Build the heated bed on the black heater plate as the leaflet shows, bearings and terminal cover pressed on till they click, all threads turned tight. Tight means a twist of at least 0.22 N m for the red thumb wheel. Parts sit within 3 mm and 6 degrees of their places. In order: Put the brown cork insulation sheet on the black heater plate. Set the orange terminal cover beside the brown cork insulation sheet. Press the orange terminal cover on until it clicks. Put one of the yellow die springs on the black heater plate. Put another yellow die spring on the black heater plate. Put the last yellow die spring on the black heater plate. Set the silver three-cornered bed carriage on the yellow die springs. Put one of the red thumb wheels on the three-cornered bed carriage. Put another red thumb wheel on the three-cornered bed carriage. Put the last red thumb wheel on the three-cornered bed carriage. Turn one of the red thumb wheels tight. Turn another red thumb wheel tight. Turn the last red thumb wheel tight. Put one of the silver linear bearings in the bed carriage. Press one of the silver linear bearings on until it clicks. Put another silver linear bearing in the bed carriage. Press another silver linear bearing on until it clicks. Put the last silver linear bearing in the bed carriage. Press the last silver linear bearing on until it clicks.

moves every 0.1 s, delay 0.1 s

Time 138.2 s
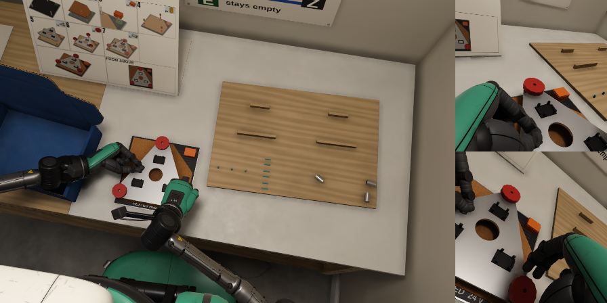C572 R467770304500600501516499599042t515518624i524575625m506575626r490541565l478539559e532738232 L439776327574562473465501406000t517454623i517447626m506455563r490457556l478458551e332704282

R500499501499443501500
R501500501499444501500
R501500502499445502500
R501499503500446502500e514467530
R501499503500447502500e505474536
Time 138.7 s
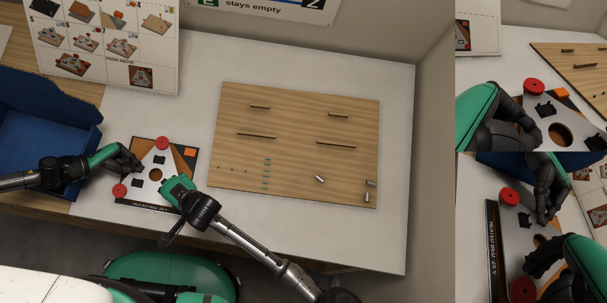C572 R466771303502600499417502555042t515518624i524575625m506575626r490540566l478539560e553714242 L439776327574562473465501406000t517454623i517447626m506455563r490457556l478458551e332704282

R502499503499446501500
R500499502498444501500
R500499501499443501500
R500500501499443501500
R500501502498442500500
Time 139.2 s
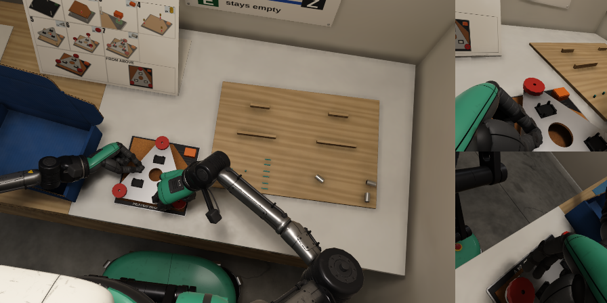C572 R467771303501600501405502468042t515518624i524575625m506575626r490540566l478539560e548713257 L439776327574562473465501406000t517454623i517447626m506455563r490457556l478458551e332704282

R500502502498442500500e465499541
R500505501499443500500
R501508501500444499500t500502500i500498500m500498500
R501506502499461499500t500505500i500495500m500495500
R501502502499483499500m500495500
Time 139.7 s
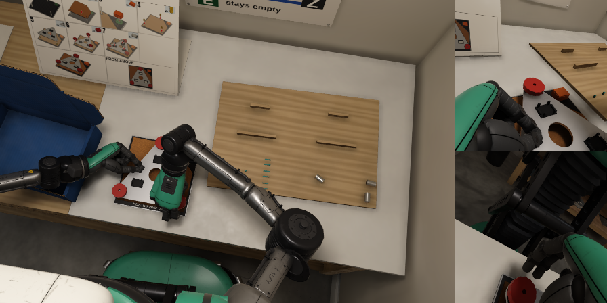C572 R467773303500600501479501402041t515519624i524575625m506575626r490540566l478539560e531714276 L439776327574562473465501406000t517454623i517447626m506455563r490457556l478458551e332704282

Rt500499500i499495500m500495500
Ri500495500m500495500
Ri500495500m500494500
Ri500495500m500499500
Rt500505500i499498500m500498499
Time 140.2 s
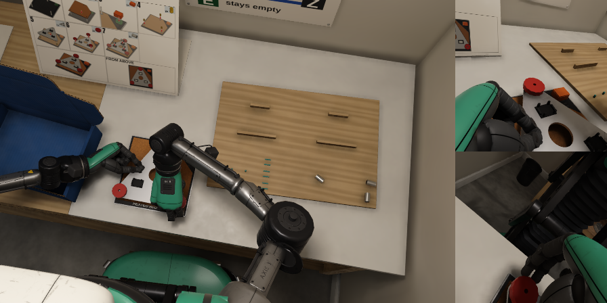C572 R467773303501600500494500400034t515519624i524567626m506568626r490540566l478539560e528713278 L439776327574562473465501406000t517454623i517447626m506455563r490457556l478458551e332704282

Rt501511499i499496499m500496498r500500498l501500498
Rt501514497i499495498m500493497r500500497
R500501502500502500500t500510498m500495498l501500497
R501501504500520500500r500500497
R501500506500543500500m500495498r500500497l501500498
R502500506501555501500t501510498i499494498m500493498l500500498e533502471
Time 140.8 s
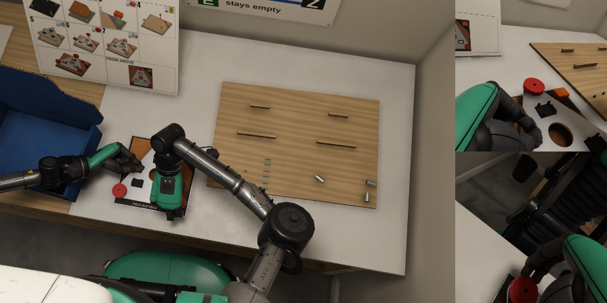C572 R467773303501600500483500402031t515521624i524567625m506568625r490540563l479539557e529714277 L439776327574562473465501406000t517454623i517447626m506455563r490457556l478458551e332704282

R502501506501558501500t501510498i499492498m500491497r500500497l500500498e536499466
R502501506501558501500t501511498i498491498l500500498
R502501505501558501500r500501497l500501498
R503501505501558500500l500501498
R503501505501557500500r500501498l500501498
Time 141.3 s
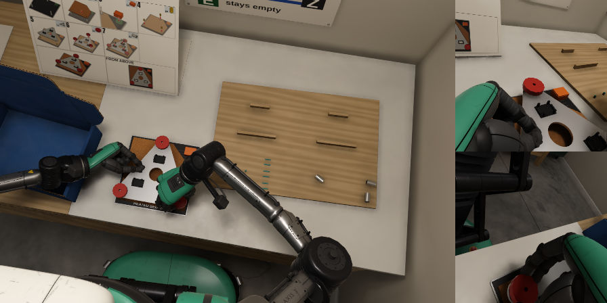C572 R467773304501600500407501464031t516522624i524568625m506568625r490540559l479540554e546714259 L439776327574562473465501406000t517454623i517447626m506455563r490457556l478458551e332704282

R503502504501556501500e517498463 L499511500
R502502504501555501500e505514460
R502502503501554500500i499491498r500501499l500501499e493528459
R502503502501554499500
R502502502501555499500
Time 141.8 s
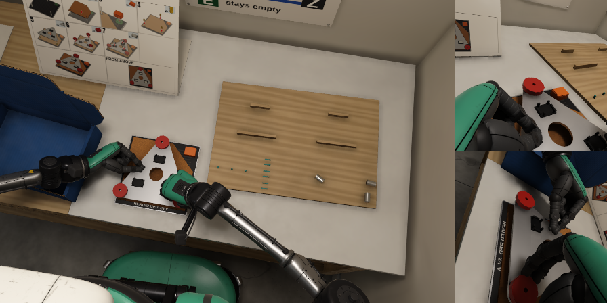C572 R467773305500600499420501560031t516521624i524567625m506567625r490541557l478541551e552718239 L439776327574562473465501406000t517454623i517447626m506455563r490457556l478458551e332705282

R501502502500556500500t500513497m500493498r499502499
R500503499500557500500
R498505495499556499500
R497506494499556499500
R498506495498556498500t504512498
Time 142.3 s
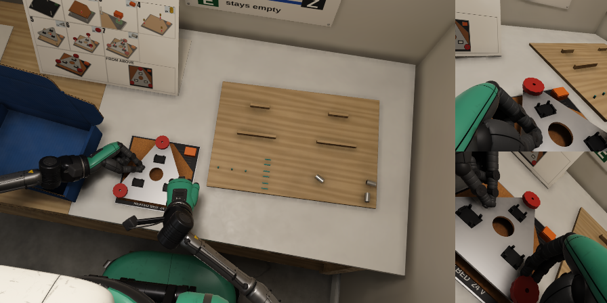C572 R467773305499600500509500600030t513522624i525567625m507568625r490543556l478542551e533738229 L439776327574562473465501406000t517454623i517447626m506455563r490457556l478458551e332705282

R498505495498542498500
R498505495498520498500t504510499m499490497
hold
R498505497498501500500
L499510499
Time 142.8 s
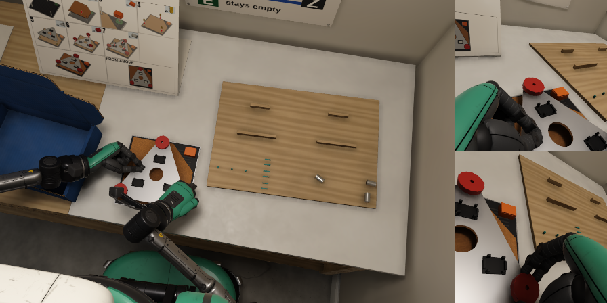C572 R468773304500600501563500577030t515524624i525569626m506570626r490543556l478542551e513747229 L439776327574562473465501406000t517454623i517447626m506455563r490457556l478458551e332704282

hold
R500500501500500500500 Li509544470
Ri497488497
hold
hold
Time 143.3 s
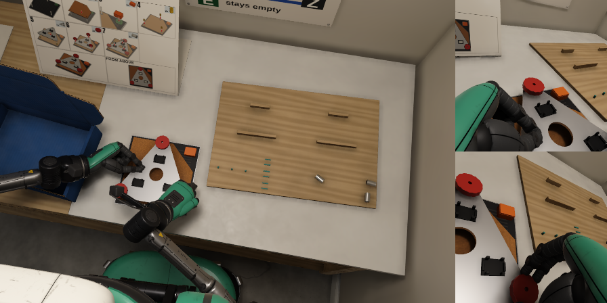C572 R468773305500600501564499577030t515523624i525568626m506568625r490543556l478542551e513747229 L439776327574562473465501406000t517454623i517447626m506455563r490457556l478458551e332704282

hold
R500500501500500500500
Li509543471
Lt504463476
Rt501512497i499491497m500493497 Lt504464475i509542471
R500500501 Lt504465475i509541471
hold
Lt504466475i509540472
Li509539473
Rt500509498i499494499m500495499
Rt500503500i500498500m500498500 Lt505465477i509540473
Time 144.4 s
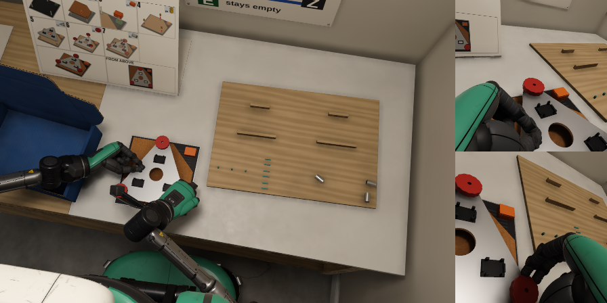C572 R468772305499600501564499577032t515521624i524568625m506568626r490543556l478542551e513747229 L440776328574562473465501406000t516455621i517448625m506455563r490457556l478458551e332705282

Rt500499500i500501500m500501500 Lt505464477i509540472
Rt500499500i500501500 Li509541472
Rt500498500i500502500m500502500 L498511499
Rt500498500i500502500m500502500 Lt505463478
Rt500497500i500503500m500503500 Li509542472
Rt500499500 Lt505463477
Ri500503500m500504500r500499502l500499501 L499511499i509543471
Ri499503500r500498504l500499504 Lt505463477i509544471
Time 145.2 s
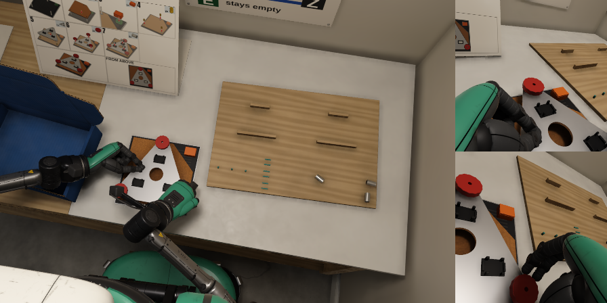C572 R468772305500600502564499577040t515518624i524572625m506573626r490543556l478542551e513747229 L439776327574562473465501406000t516453622i517446626m506455563r490457556l478458551e332705282

R501500502499496500500r501497505l501497504
R500497502498475500500m501501500r500499506l501499505
R500494502499453500500 Li509545470
R501494501500443501500r500500504l500500503e565468498 Lt505465477i509544471
R501496501500440501500e566459503 Lt505465478i509544472
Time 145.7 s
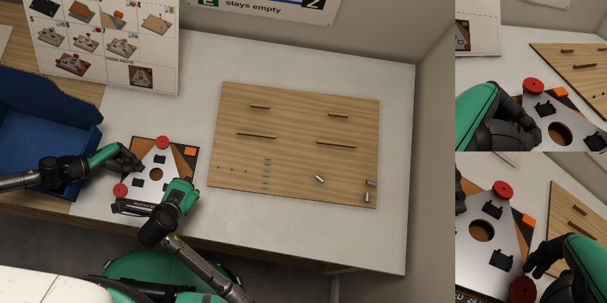C572 R467771305500600500524500597042t515518624i523575625m506575626r490541563l478540557e523743228 L439776327574562473465501406000t516453623i517446626m506455563r490457556l478458551e332705282

R500498501500440501500r500500502l500500502e558454509 Li509544471
R500499501500440502500r500500502 L499510500
R501499501499442502500l501500501 Lt504466479i508542473
R501499502499445502500
R501499503499446502500 Lm500500501
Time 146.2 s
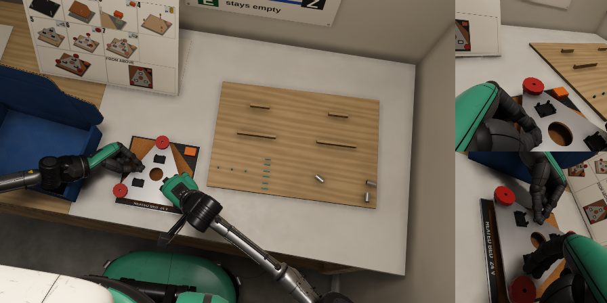C572 R467771303502600499419502559042t515518624i523575625m507575626r490540566l479539559e551719238 L439776327574562473465501406000t516453623i517446626m506455563r490457556l478458551e332704282

R501499503500446501500 Lt504465478i508543472
R500499502500444501500
R500500501499442501500
R500500501498440501500
R499500501498440501500
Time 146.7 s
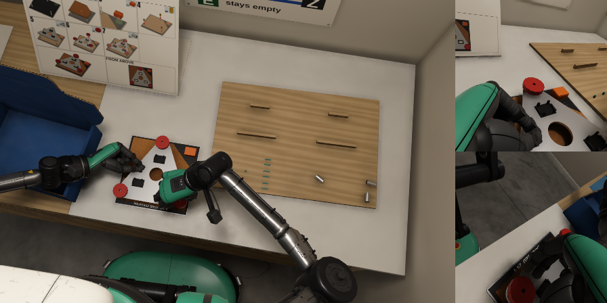C572 R468771304501600501404502471042t515518624i523575625m507575626r490540566l479539559e547718252 L439776327574562473465501406000t517453623i517446626m506455563r490457556l478458551e332704282

R499500501499440500500
R500501501499440500500
R500504502499439499500e468486541
R500507502500440499500i500499500m500499500e473468545
R502506503500455499500t500505500i500495500m500494500e482467534
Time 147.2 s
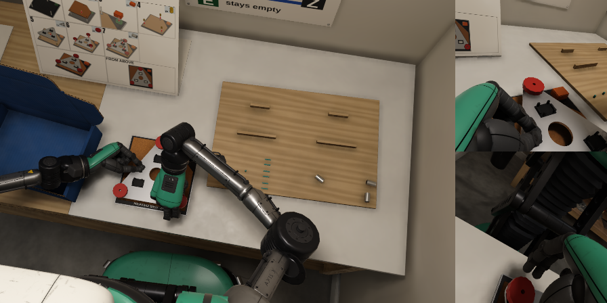C572 R467772304500600501483501401042t515518624i523575625m507575626r490540566l479539559e530717273 L439776327574562473465501406000t517453623i517446626m506455563r490457556l478458551e332704282

R503503502499479499500e491482516
Rt500505500i500495500m500494500
Rt500499500i500495500m500494500
Ri500494500m500499500
Rt501505499i500498499m500498498r500500499
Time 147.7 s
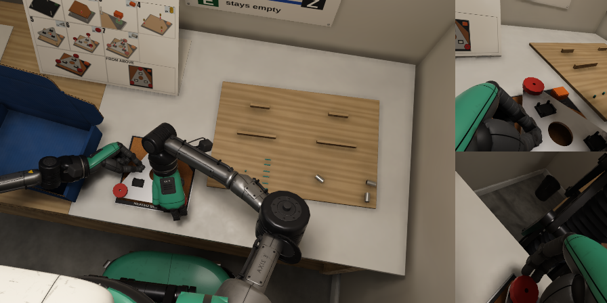C572 R468773304501600500512500401034t515520624i524568626m507568626r490540566l479539559e526708282 L439776327574562473465501406000t517453623i517446626m506455563r490457556l478458551e332704282

Rt501512498i500497499m500496498r500500497l500500498
Rt501515497i499496498m499494498
R500500503500515500500t501511498i499496499m500495499r500500497l501500497
R501500504500538500500i499495499r500500497
R502500505501554500500m500494498r500500497l501501498
R502500505501558501500t501510498i499493498r500500497l500500498e535503471
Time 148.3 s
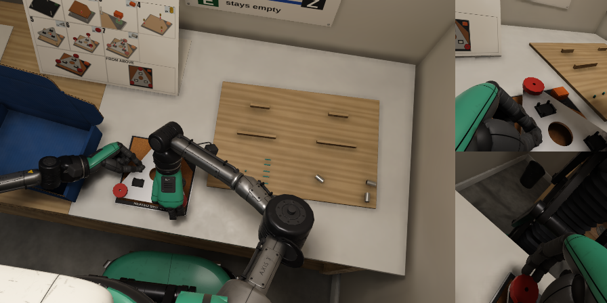C572 R468773304501600500487500401032t515523624i524569625m507569626r490540563l479539556e529709279 L439776327574562473465501406000t517453623i517446626m506455563r490457556l478458551e332704282

R502501505501558501500t502511498i499492498m499491497r500500497l500500498e537499467
R502501506501557501500t502512498i499491498l500500498
R503501506501557501500r500501497l500501498
R503501506501558500500t500512498i499490498l500501498 L499511500
R503501505501556500500
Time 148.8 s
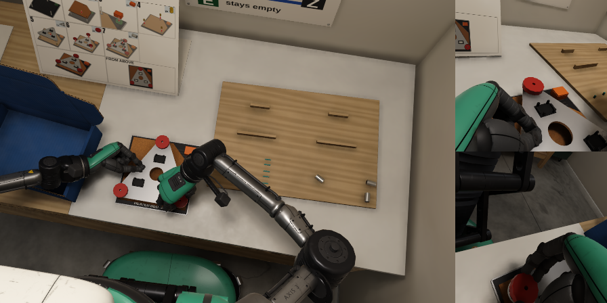C572 R468773305501600500408501462031t516524624i524570625m506569625r490540559l479540553e547710262 L439776327574562473465501406000t517453623i517446626m506455563r490457556l478458551e332704282

R502501504501554501500r499501499l500501499e518497466 L499511499
R502502504501552501500e509511463
R501502503501551500500e498527461
R502502503501552499500t498513497r500501499l500501499e489534464
R502503502501555499500 Lt504465478
